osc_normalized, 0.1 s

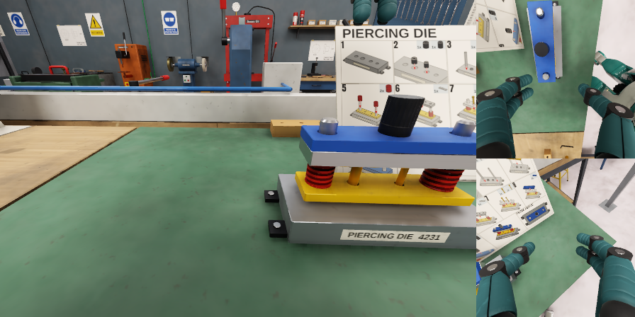R 575 -174 1073, 72 9 -69, 12 -99 0, 65, tips 0 -42 145, 12 40 147, -12 40 147. L 402 118 1102, 0 0 -100, -79 -61 0, 71, tips 0 45 146, 12 -44 147, -12 -44 147. Base. Head 46 26. Camera 172 66 1051, 63 65 -44, 72 -70 0

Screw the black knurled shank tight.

done
